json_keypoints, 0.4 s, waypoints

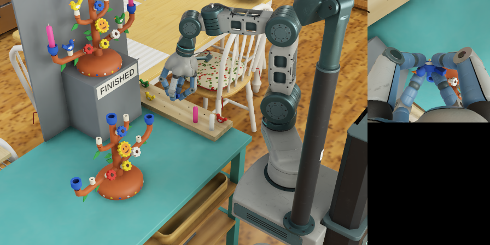R 497 22 1059, 14 15 -98, -31 94 10, 20, tips 0 -19 157, 20 0 157, 0 20 157, -20 0 157. Base. Camera -417 1143 2072, 49 -62 -62, -79 -61 -1
{"arm": {"points": [479.9, 3.7, 1176.4, 503.0, 3.2, 1056.9, 490.4, 41.1, 1061.1], "thumb": [0.0, -19.4, 156.5], "index": [19.8, 0.0, 156.5], "middle": [0.0, 19.7, 156.8], "ring": [-19.9, 0.0, 157.0]}, "base": [0.0, 0.0, 0.000]}

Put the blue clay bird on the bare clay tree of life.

{"arm": {"points": [452.2, 135.1, 1242.8, 468.9, 145.8, 1123.8, 470.0, 170.6, 1128.9], "thumb": [0.0, -10.5, 152.2], "index": [6.0, 0.0, 149.3], "middle": [0.0, 5.8, 149.9], "ring": [-5.9, 0.0, 150.3]}, "base": [0.0, 0.1, 0.000]}
